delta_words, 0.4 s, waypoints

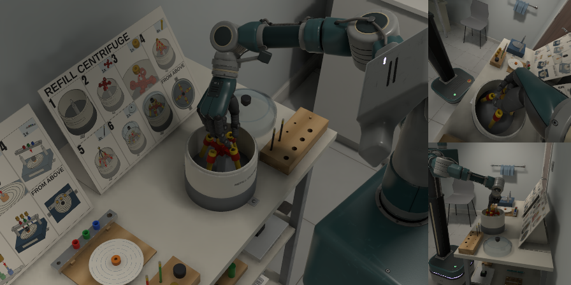R 47 987 924, 28 94 -21, -59 -1 -81, 8, tips 15 31 124, 15 63 126, 7 44 74, -10 40 65, -21 39 59. Base. Camera 1169, 1 74 68, 100 -1 0

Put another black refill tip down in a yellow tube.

R right 22 up 18 away 30 tipaway 4 cw 11 tipleft 2 open 1i500500500m500500500r500500500l500500500 B500500500
